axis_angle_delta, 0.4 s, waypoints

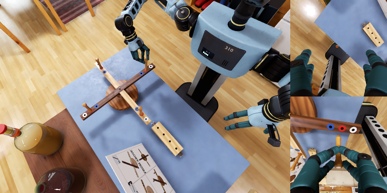R 311 -314 207, -1 50 -86, -100 -3 -1, 0, tips 19 -4 131, 19 6 131, -19 15 131, -19 -16 131. L 361 257 341, 0 0 -100, 60 -80 0, 112, tips 19 66 131, 19 -66 131, -19 -66 131, -19 66 131. Base. Camera 698 104 910, -28 -32 -90, -67 74 -5

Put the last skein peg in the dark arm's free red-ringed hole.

right position: -0.9 -1.6 -1.0; rotation: -0.19 0.62 0.76 0.9; thumb: 0.0 1.0 -0.5; index: 0.0 -1.7 -0.8; middle: 0.0 -1.5 -0.6; ring: 0.0 1.5 -0.6
left position: 0.0 0.0 0.0
base: 0.0 0.0 0.0
